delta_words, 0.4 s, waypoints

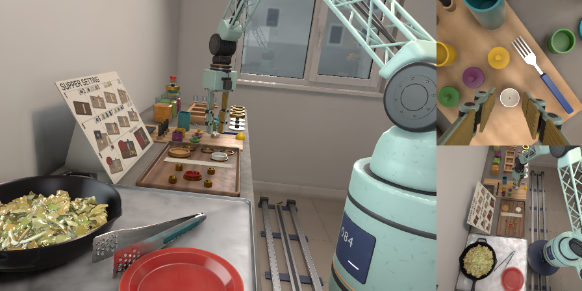R 18 332 1395, 0 100 0, 76 0 65, 52. Base. Camera 385, 2 28 96, 100 -9 0

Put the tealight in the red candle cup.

R down 9 tipaway 0 B500500500
